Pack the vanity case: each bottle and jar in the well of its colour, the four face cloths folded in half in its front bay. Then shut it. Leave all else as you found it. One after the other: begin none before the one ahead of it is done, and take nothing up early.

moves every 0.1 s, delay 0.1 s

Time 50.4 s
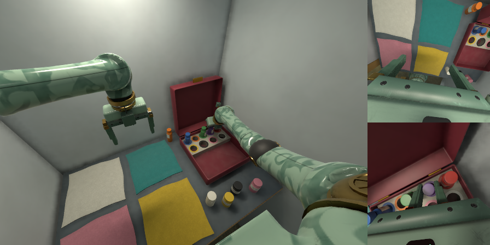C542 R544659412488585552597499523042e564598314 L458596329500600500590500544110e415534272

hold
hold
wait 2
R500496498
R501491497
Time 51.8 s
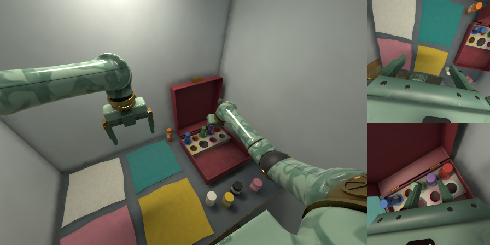C542 R543649401491585552599500516045e572606305 L458596329500600500590500544110e415534272

R494503464499514500500
R492504456499516500504
R490505452499517500500
R489505451499517500503
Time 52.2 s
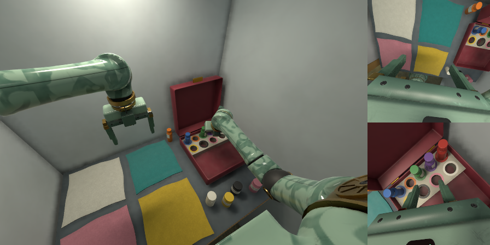C542 R539650384503586552600501494049e571615292 L458596329500600500590500544110e415534272

R490505450499517500500
R491505450498518500500
R490505450498518501500
R489505450498517500504e475513463
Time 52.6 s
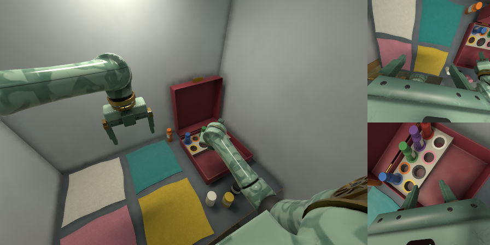C542 R535651360516587547594502466056e563623276 L458596329500600500590500544110e415534272

R490505450498517500500
R490505450498517500503
R489505449498518500500
R489505452499517500500e478501464
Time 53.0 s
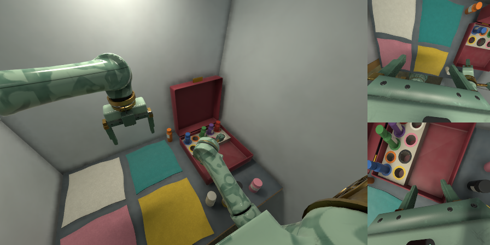C542 R530653338526588540582501443059e552627258 L458596329500600500590500544110e415534272

R493503470499510499500e496500484
R497502489e507500502
R499503494499502500500e506500504
R496504482499508500500e494500490 L500501500
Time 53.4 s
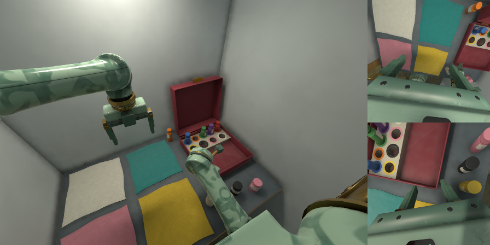C542 R529653332530588538578501438059e553627254 L458596329500600500590500544110e415534272

R494503472499511500500e489499483
R495501481499507500500e498500493
R499501494e507501505
R501503498499503500503e504500505
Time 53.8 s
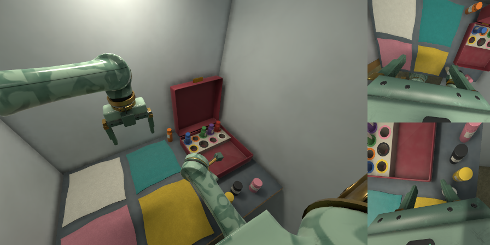C542 R527654325533588534571500430059e552627252 L458596329500600500590500544110e415534272

R500503494499507500500e493499497
R498502487499507500500
R497503481500504500500
R500506479e508500486
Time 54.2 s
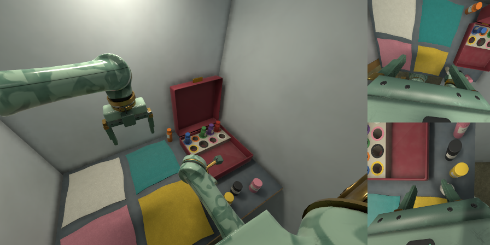C542 R527655320536588530565500424062e550627248 L458596329500600500590500544110e415534272

R503509480e514500487
R507511482e515499487
R509512484e516498488
R508512489e515498492
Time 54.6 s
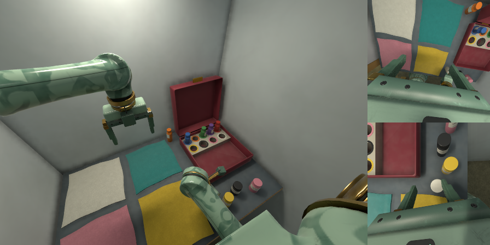C542 R529659312536588531565500424062e558626243 L458596329500600500590500544110e415534272

R506511494e510499497
R503508498e506500499
R501505499
R500503499
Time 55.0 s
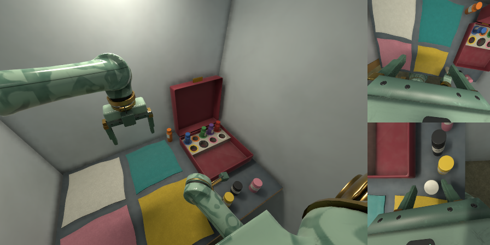C542 R531662310536588531565500424062e561626242 L458596329500600500590500544110e415534272

hold
hold
hold
R502505498500500500496
R503509497500500500495
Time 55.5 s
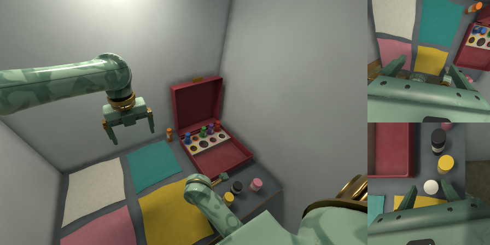C542 R531662310536588531565500424062e562626242 L458596329500600500590500544110e415534272

R503512498
R502513499
R500512499
R500510499
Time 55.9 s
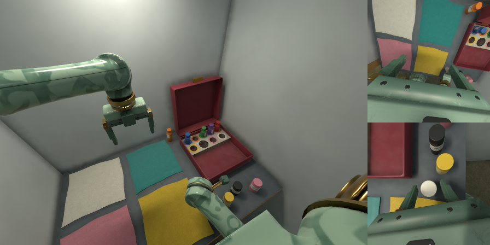C542 R532667309536588531565500424057e564625242 L458596329500600500590500544110e415534272

R500506500
hold
hold
R500501500500500501495
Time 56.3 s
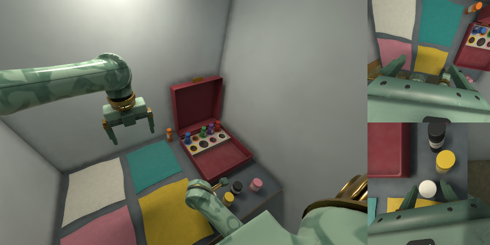C542 R532669309536588531565500424057e565625243 L458596329500600500590500544110e415534272

hold
R500501499500500500495
hold
R500501500500500500495
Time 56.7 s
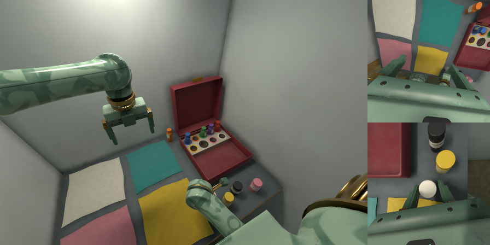C542 R532669309536588531565500424047e565625243 L458596329500600500590500544110e415534272

R500501500
R500501500500500500495
hold
R500501500500500500495
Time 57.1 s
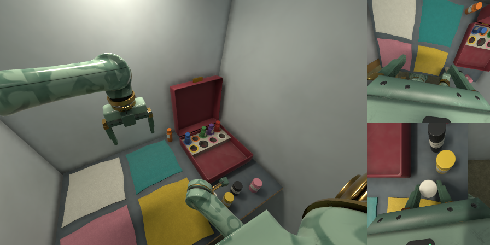C542 R532669309536588531565500424039e565625243 L458596329500600500590500544110e415534272

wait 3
R500497500
R500491500e497500499
R500485500e493500498
R500479501e489500496
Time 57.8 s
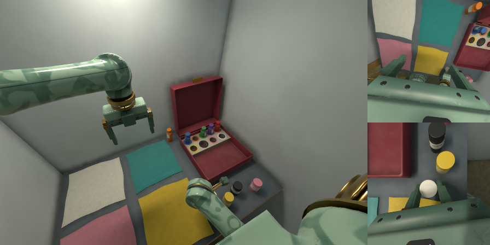C542 R532665309535588531565500424039e564625242 L458596329500600500590500544110e415534272

R500476501e485500495
R500474501e482500495
R500474502e480500496
R500475504e482501501
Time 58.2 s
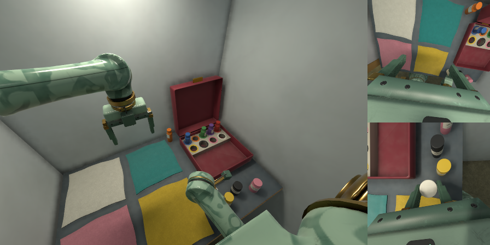C542 R532655310535588531565500424039e557626240 L458596329500600500590500544110e415534272

R502478509e486502509
R505482516e489502516
R508490524500498499500e493502519
R510497530500495500500e499502522
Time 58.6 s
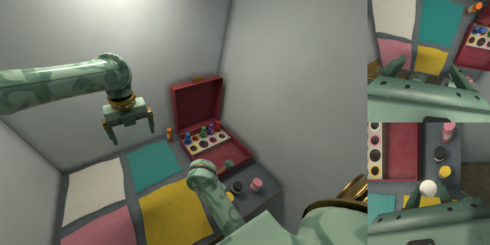C542 R533646315535588531565500424039e553626246 L458596329500600500590500544110e415534272

R512500537500494500500e507502529
R514501542501495500500e512501536
R515501545501495500500e515499538
R515501546501494500500e518496539
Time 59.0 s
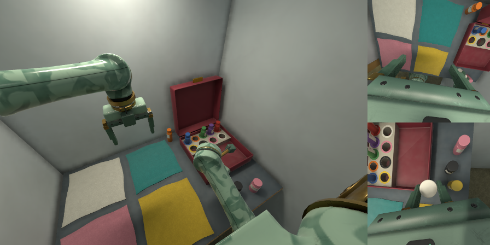C542 R539646332534588533571499430039e557627260 L458596329500600500590500544110e415534272

R515501546500494500500e520493539
R516501546500494500500
R516501547501494501500
R516501547501494501500
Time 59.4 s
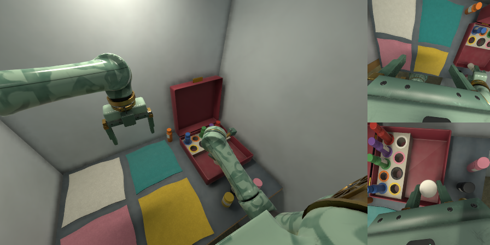C542 R545646353531588535577499436039e565623277 L458596329500600500590500544110e415534272

R515501547501494500500
R515501546501494500500e518480535
R515501545501494500500e516479534
R515501544501495501500e512479531
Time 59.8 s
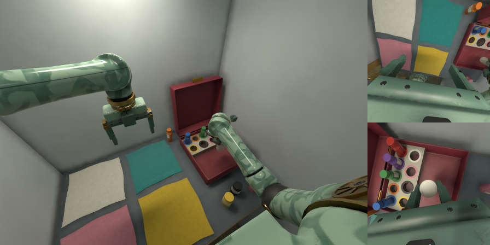C542 R552646373528588538582499442039e572615293 L458596329500600500590500544110e415534272

R514502540501495501500
R512501535501495500500
R509501529501495500500
R507502523500496500500
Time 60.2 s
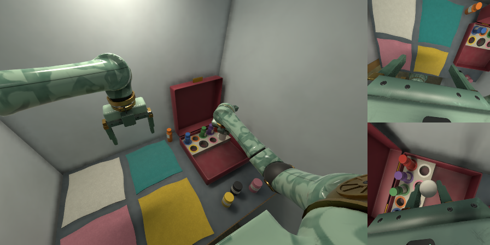C542 R558646391524588540586500449039e574607303 L458596329500600500590500544110e415534272

R507504520
R507507519501499500500
R506510518
R506513516
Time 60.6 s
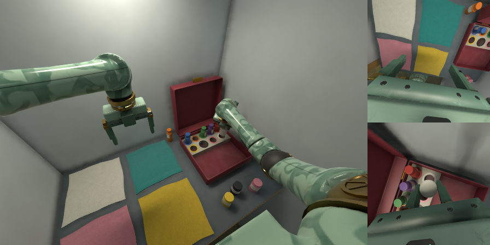C542 R561649400523588541587500451039e572602309 L458596329500600500590500544110e415534272

R504515512
R503515508
R501513504
R500510501
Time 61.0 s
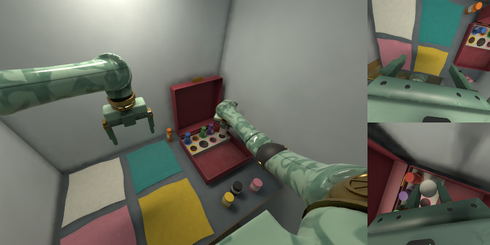C542 R563654404523588541587500451039e569600312 L458596329500600500590500544110e415534272

R500507500
R500504499
R499502499
hold
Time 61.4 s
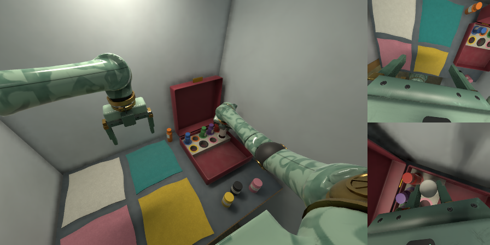C542 R563656404523588541587500451039e568600312 L458596329500600500590500544110e415534272

hold
hold
R501503499
R501505498
R501506498
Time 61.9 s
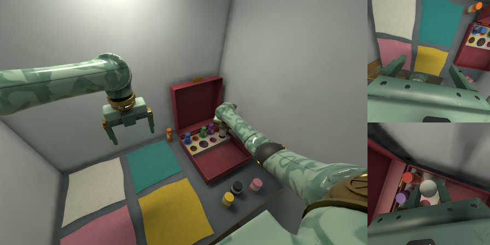C542 R563657404523588541587500451039e568600312 L458596329500600500590500544110e415534272

R501506499
R500506499
R500506499
R500506499
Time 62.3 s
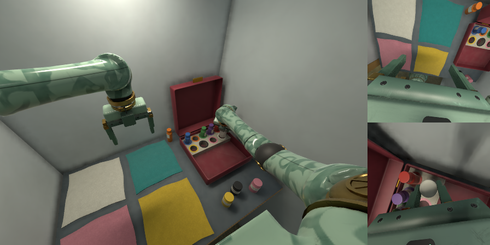C542 R563659403523588541587500451039e568600311 L458596329500600500590500544110e415534272

R500506500
R500507500
R500509500
R500510500
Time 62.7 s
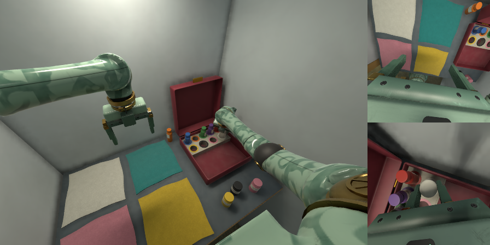C542 R563662403523588541587500451039e567600312 L458596329500600500590500544110e415534272

R500511500
R500511499
R500510499
hold
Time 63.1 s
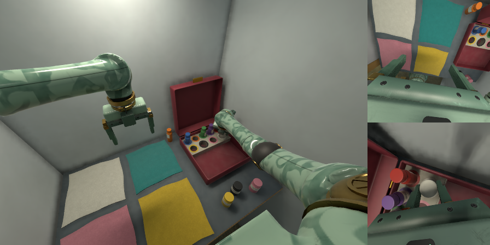C542 R563667403523588541587500451039e565600313 L458596329500600500590500544110e415534272

hold
hold
R500502500499500500513
R500501500
